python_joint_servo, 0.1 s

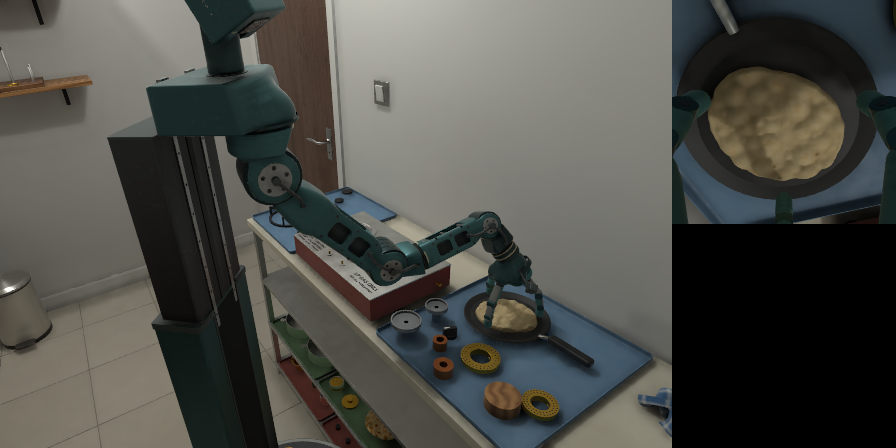R joints -33 35 68 -25 -72 -140, 562 259 42, 1 0 -100, -100 10 -1, 141, tips 0 -79 152, 68 39 153, -68 39 153. Torso joints 710. Base. Camera 394 -732 789, -23 86 -46, 97 22 -7
arm.servo_j([-0.574, 0.614, 1.193, -0.436, -1.249, -2.449])
arm.gripper.move(0.141)
arm.move_thumb(0.000, -0.079, 0.152)
arm.move_index(0.068, 0.039, 0.153)
arm.move_middle(-0.068, 0.039, 0.153)
torso.move(0.710)
base.move(0.000, 0.000, 0.000)

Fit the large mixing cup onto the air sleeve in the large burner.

arm.servo_j([-0.582, 0.523, 1.409, -0.411, -1.366, -2.512])
arm.gripper.move(0.121)
arm.move_thumb(0.000, -0.067, 0.152)
arm.move_index(0.059, 0.034, 0.152)
arm.move_middle(-0.058, 0.033, 0.152)
